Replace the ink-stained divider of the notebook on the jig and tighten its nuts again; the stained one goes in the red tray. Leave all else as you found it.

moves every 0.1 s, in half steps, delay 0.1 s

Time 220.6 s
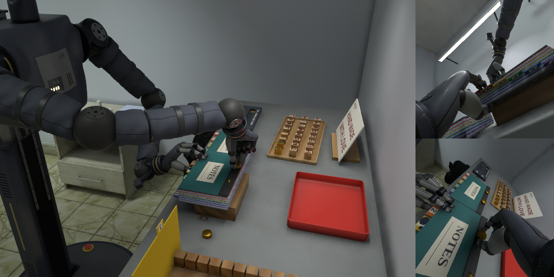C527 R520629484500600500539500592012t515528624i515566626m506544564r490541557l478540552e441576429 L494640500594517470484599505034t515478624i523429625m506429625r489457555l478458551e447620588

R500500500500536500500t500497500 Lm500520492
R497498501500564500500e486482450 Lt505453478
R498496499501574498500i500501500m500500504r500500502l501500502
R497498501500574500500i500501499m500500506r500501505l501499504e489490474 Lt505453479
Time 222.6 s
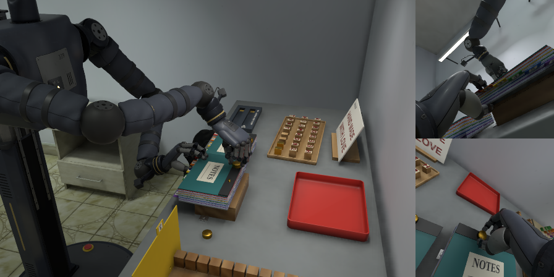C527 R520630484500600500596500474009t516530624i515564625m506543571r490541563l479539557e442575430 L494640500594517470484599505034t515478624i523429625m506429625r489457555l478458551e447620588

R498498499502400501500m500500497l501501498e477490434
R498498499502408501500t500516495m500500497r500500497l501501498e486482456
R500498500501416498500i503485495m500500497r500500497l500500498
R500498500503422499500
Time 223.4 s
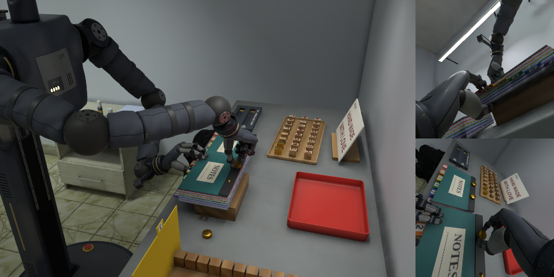C527 R520629484500600500558500582008t516530624i516565625m507544564r491541557l479540552e439576424 L494640500594517470484599505034t515478624i523429625m506429625r489457555l478458551e447620588

R497500501500456500500
R497498501500476500500
hold
hold
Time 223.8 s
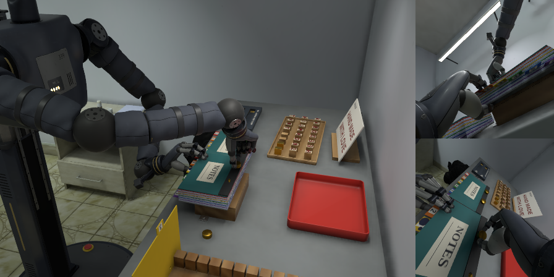C527 R520629484500600500540500592009t515530624i516564625m507545563r490542556l478541551e441577429 L494640500594517470484599505034t515479624i523429625m506429625r489457555l478458551e447620588

hold
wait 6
R499498502500498500500t500509498i501491498
Rt500501500i500499500
Rt500499500i500501500 Lm500520492
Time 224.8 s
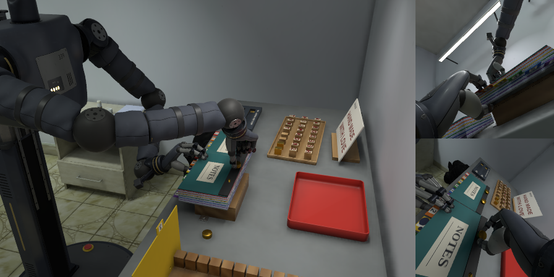C527 R520629484500600500540500592010t515530624i515565625m507545563r490542556l478541551e441577429 L494640500594517470484599505034t515479624i523429625m506429625r489457555l478458551e447620588

R500498500500508500500t500498500i500502500 Lt504454480
R500498500498536499500e491492468
R500500500498562499500 Lt504455480i498522493m498519493
R498500499500572500500i500499500
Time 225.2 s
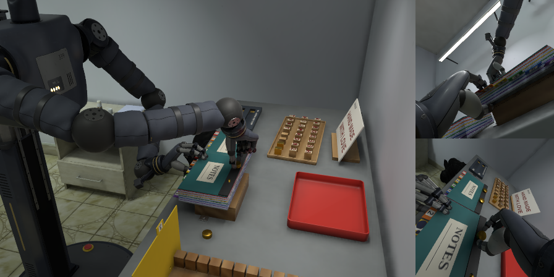C527 R520629484500600499555501583013t515527624i515567625m507545563r490542556l478541551e439575424 L494640501594517470484599504034t515479624i524429625m508429625r489457555l478458551e447620588

R497500501502574501500
R499498502503576499500 Li497522493
R499498502500578500500
R500498500500580500500
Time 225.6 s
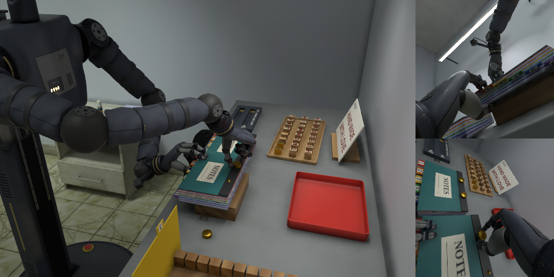C527 R520629484500600500587500549013t515527624i515566625m507545563r490542556l478541551e438572420 L494640500594517470484599504034t515479624i524429625m506429625r489457555l478458551e447620588

R499498502500586500500 Lt505454479m499520492
R499500502500596500500
R499500502500606500500 Li498523493
R499500502500612500500 Lm500520492
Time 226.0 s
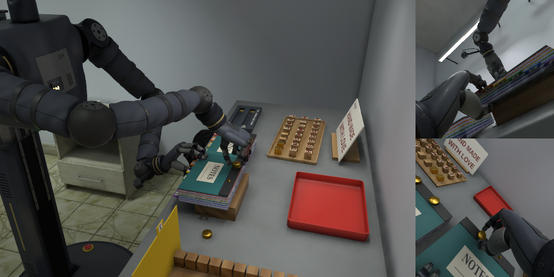C527 R520629484500600500599501487013t515527624i515566625m507545563r490542556l478541551e441572427 L494640500594517470484599505034t515479624i523429625m506429625r489457555l478458551e447620588

R499498502498600499500t500505500i500496500m500499512r500498510l500498508e522502599
R497500501497558501500t499500500
R498500499499520502500t500501500i500499500r500499508 Lt504455480
R497500497500502500500t501507498i501493498m499501501r500501501l501500501 Li497522493m498519493
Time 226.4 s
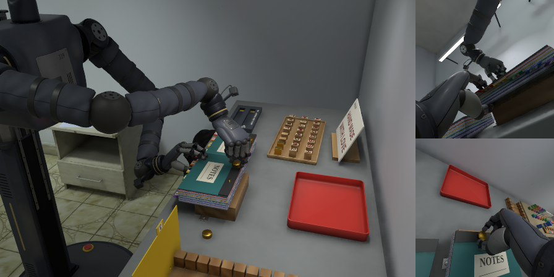C527 R520629484500600500570500428011t515527625i515565626m507543573r490540565l478539558e445573444 L494640501594517470484599504034t515479624i524429625m507429625r489457555l478458551e447620588

R496500499500486500500t502515496i502488496m500500497r500500497l501500497
R499500502500452500500t502517495i502486495r500500497
R500500500500420500500t500510497i501491497m500500497r500500497
R499500497500400500500t500508498i501492498m500500497r500500497l501501498e479490412 Lt504454479m499520492
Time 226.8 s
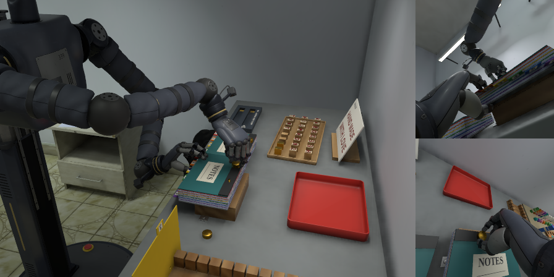C527 R520629484500600500580500440009t516529624i516564625m507543572r490540563l479539557e445573440 L494640500594517470484599504034t515479624i523429625m506429625r489457555l478458551e447620588

R496498499500394500500t499510497i501490497m500500497l501501498
R498498499500400500500t499512497i502489497m500500497r500500497l501501498 Lt505454479
R500500500502408501500t499514496i502486496m500500497r500501497l500500498e483488455 Li498523492m500520492
R501498498502414501500t499515496m500500497l500500498
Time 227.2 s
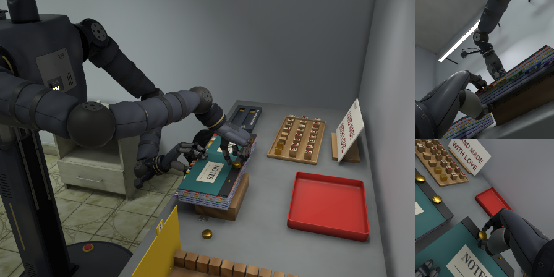C527 R520629484500600499600501509009t517530624i515564625m507544568r490540560l479540554e440572424 L494640500594517470484599505034t515478624i523429625m506429625r489457555l478458551e447620588

R499498497501422498500i502484495m500500497r500501497l500500498
R501498498503426499500m500500497l500501498 Lt504454480
R501498498502426501500m500501498r500501498 Li497522493
R501498498500430500500 Lt504455480
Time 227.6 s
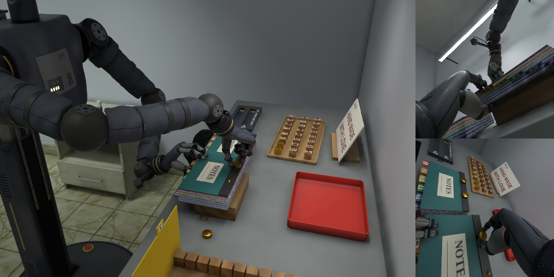C527 R520629484500600499578501563009t517530624i515564625m507544564r490541557l479540552e439572421 L494640501594517470484599504034t515479624i524429625m507429625r489457555l478458551e447620588

R501500498500442500500 Lm498519493
R501498498502454501500t499512496i502487496r500501500l500501500
R500498500503472499500t500505499i501495499l500501500
R500500500t500499500i500501500r500499500l500499500 Lt505454479m499519492
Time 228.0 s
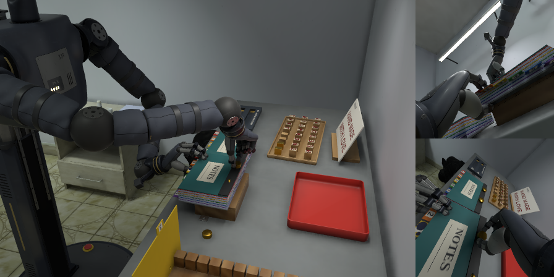C527 R520629484500600500541501591009t517530624i515564625m507545563r490542556l478542551e441576429 L494640500594517470484599504034t515479624i524429625m506429625r489457555l478458551e447620588

Rt500498500i500502500r500499500l500499500 Lm500520492
R500500500500506500500t500498500i500502500
R500500500500532500500 Li497523493m499520492
R500500500499560502500t499499500e486484456 Lm498519492
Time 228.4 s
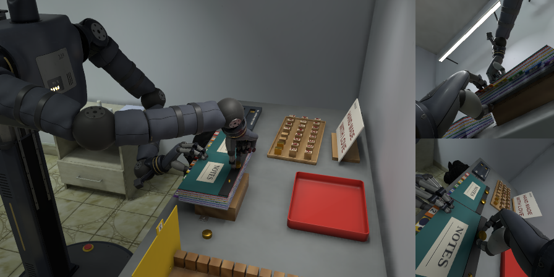C527 R520629484500600500541500591013t517527624i515566625m507545563r490541556l478541551e441576429 L494640500594517470484599504034t515479624i524429625m508429625r489457555l478458551e447620588

R498498499500574500500 Lt504454480
R497498501500574500500e490486472
R499498504500574500500e493506489 Lt505454479
R499498502500578500500
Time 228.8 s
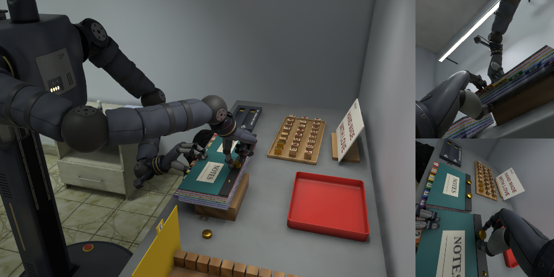C527 R520629484500600499579501561014t516527624i515567625m507545563r491541556l478541551e438573421 L494640500594517470484599505034t515479624i523429625m506429625r489457555l478458551e447620588

R500498500501584498500
R500498500501588498500 Lt505453478i498523492m499520492
R501500503500598500500
R501500503500608500500m500499501r500500501l501500501e527502580
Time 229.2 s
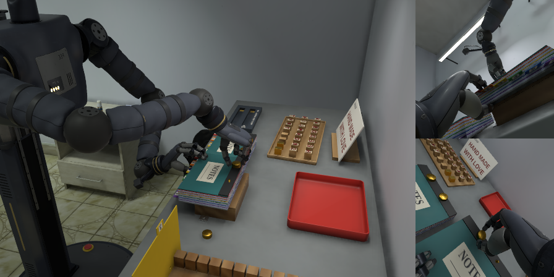C527 R520629484500600500600500506014t516527624i515567625m507545563r490541556l478541551e439574424 L494640500594517470484599505034t515479624i523429625m506429625r489457555l478458551e447620588

R499500502500610500500t500499500m500499504r500499502l501499502 Lt505454479
R500498500498598499500t499504500i500496500m499499511r500499509l501498508
R497498501497558501500
R497500501499520502500i500496500
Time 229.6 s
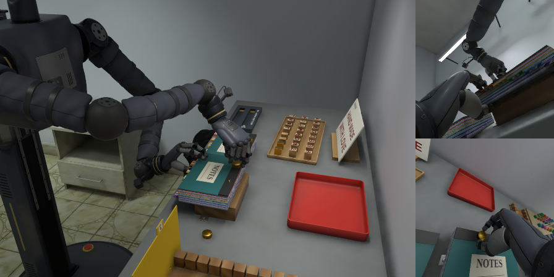C527 R520629484501600500572500431012t516527624i515566625m506543570r491540562l479539556e445575444 L494640500594517470484599504034t515479624i524429625m507429625r489457555l478458551e447620588

R498500499t500503499i500496499m500501502
R498500499500486500500t500509497i501490497m500500498r499500498l500501499
R500500500500452500500t501516495i502484494m500500497r500500497l501500497e493494450
R500500500500420500500m500500497
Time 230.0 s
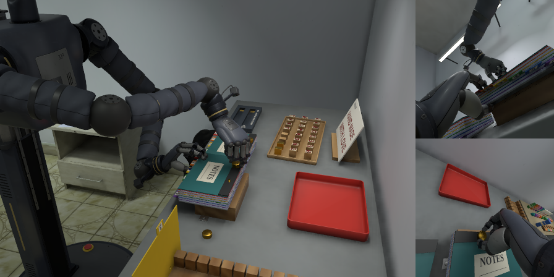C527 R520629484500600500576500435010t516529624i515564625m506543573r490540564l479539559e444575440 L494640500594517470484599504034t515479624i524429625m507429625r489457555l478458551e447620588

R498498499500400500500t501516495i502484495m500500497r500500497l501500497
R496498499500394500500m500500497r500500497e477494419
R498498499500400500500m500500497l500500498
R500498500502408501500i503484495m500500497r500500497l500500498e485484455
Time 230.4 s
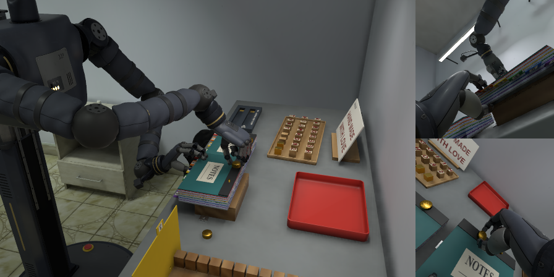C527 R520629484500600499600500501009t516530624i515564625m506544569r490540561l479539555e440573424 L494640500594517470484599505034t515479624i524429625m507429625r489457555l478458551e447620588

R500498500502416501500
R498498499502422501500m500500497r500501497l500501498
R498498499502426501500
R500498500503428499500t500515496m500500497 Li497523493
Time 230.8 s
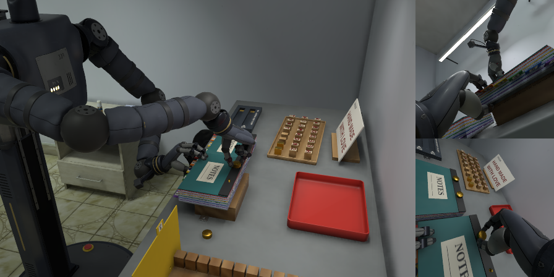C527 R520629484499600499581501558009t516530624i516564625m506544566r491540558l479540553e438573421 L494640500594517470484599505034t515479624i524429625m507429625r489457555l478458551e447620588

R500500500501430498500m500501498r499501499l500501499
R500498500500440500500
R499500502500456500500
R499500502500474500500m500501499r500501499l500501499
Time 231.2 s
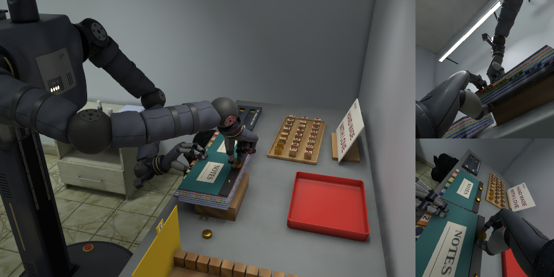C527 R520629484499600500547500588009t516530624i516564625m506544564r490541557l478541552e441576428 L494640500594517470484599505034t515479624i524429625m507429625r489457555l478458551e447620588

R498498499
hold
hold
hold
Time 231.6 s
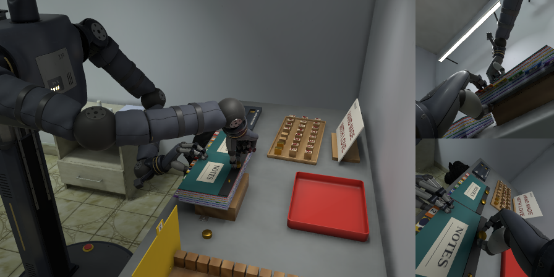C527 R520629484499600500540500592010t516530624i516564625m506545563r490542556l478542551e441576430 L494640500594517470484599505034t515479624i523429625m507429625r489457555l478458551e447620588

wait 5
Rt501513496i502486496r500501500
R498500499501498498500t500506499i500494499
R498500499501500498500t500499500i500501500r500499500
R500500500500508500500t500498500i500502500r500499500
R500500500497534501500t500497500i501502500
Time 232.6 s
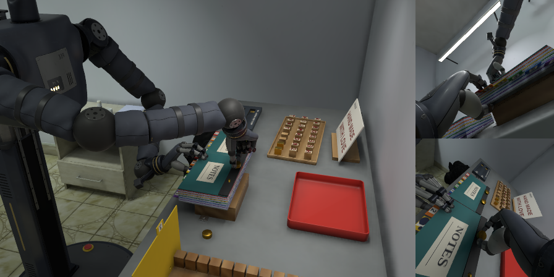C527 R520629484500600500540500592011t516529624i515565626m506545563r490543556l478542551e441576429 L494640500594517470484599505034t515479624i523429625m507429625r489457555l478458551e447620588

R500500500498562499500e486482452
R498498499501574498500
R496498501502574501500e489484469
R497498501502574501500
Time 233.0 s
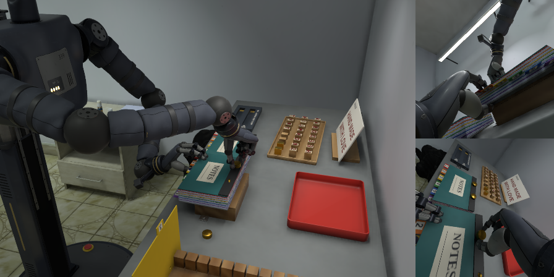C527 R520629483500600499571500570015t516526624i516567626m506545563r490542556l478542551e439573421 L494640500594517470484599505034t515479624i523429625m507429625r489457555l478458551e447620588

R499500502500578500500
R501498503500582500500 Lt504454480i497523493
R499498502500586500500i499500499
R499500502500596500500 Lt505454479
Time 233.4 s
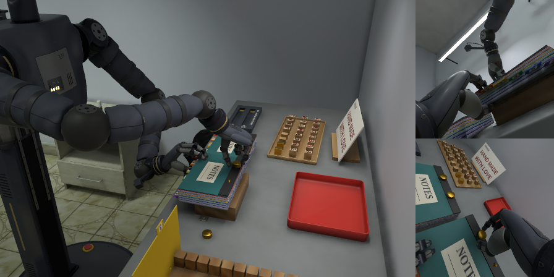C527 R520629483499600500598501521015t516526624i516567626m506545563r490542556l478542551e439572422 L494640500594517470484599505034t515479624i523429625m507429625r489457555l478458551e447620588

R501500503500606500500m500499504r500500503l500499503e525500575 Lt505454479
R501498503500610500500
R499498502498598499500t499504500i499498500m500498511r500499510l501498508 Lt505453478i498523492
R497500501497558501500t499500500m500499509l501498507
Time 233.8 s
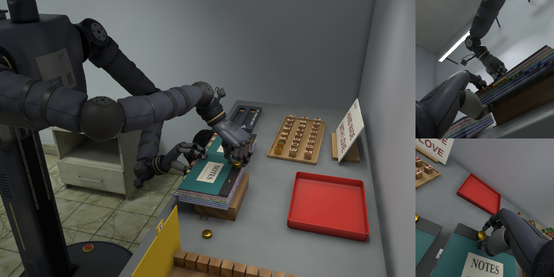C527 R520629483500600501586500449015t516526624i515567625m506544566r490542558l478541553e444572436 L494640500594517470484599505034t515479624i522429625m506429625r489457555l478458551e447620588

R498500499499522502500r500499506
R498500499500502500500i500497500 Lt505452478
R498500499500486500500i500497501
R497500501500452500500i500497500e493494450 Li498523492
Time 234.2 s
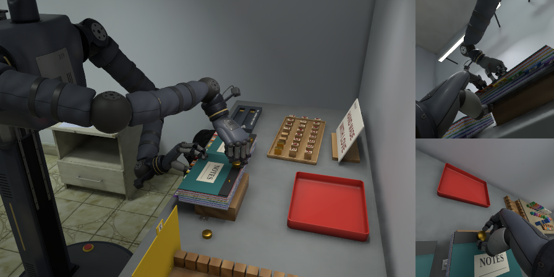C527 R520629484500600500570500428013t515526624i515566625m506543574r490540566l479539560e445573444 L494640500594517470484599505034t515479624i522429625m506429625r489457555l478458551e447620588

R499500502500420500500t501504499
R498500499500400500500t501511498i502492497m500500497r500500498l500501498
R498498499500394500500t501516496i502486495r500500497l501500497e474492416 Lt505452477
R497498501502402501500t500516496i502485495m500500497 Lm499521491
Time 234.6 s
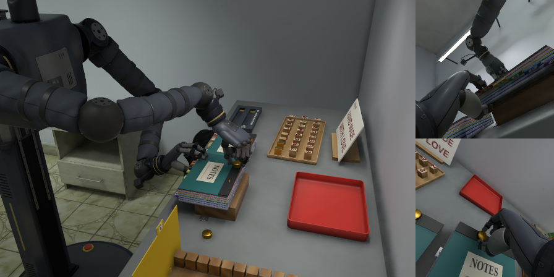C527 R520630484500600500598500482010t516528624i515564625m506543573r490540565l479539559e441572426 L494640500594517470484599505034t515478624i522429625m506429625r489457555l478458551e447620588

R499498502502412501500i502484495m500500497r500500497l501500497e486484458 Li499524492
R500498500502418501500t500515496m500500497r500500497
R498496499501422498500m500500497l500500498
R498496499503426499500m500500497r500500497l500500498 Lt505452478m499520492
